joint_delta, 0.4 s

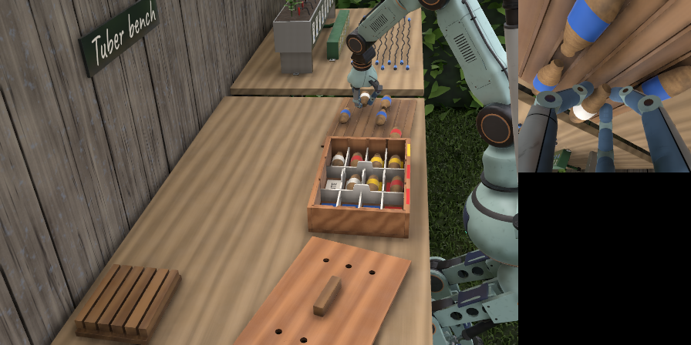R joints 29 18 103 -12 38 -39, 418 -301 60, 7 -29 -95, 94 33 -3, 22, tips 0 -25 149, 10 9 148, -15 11 147. Torso joints 156. Base. Camera -30 1435 846, 38 -77 -50, -91 -40 -9

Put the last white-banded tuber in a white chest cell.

R408395645349410450485t500516494i496491496m503493498 B500500500
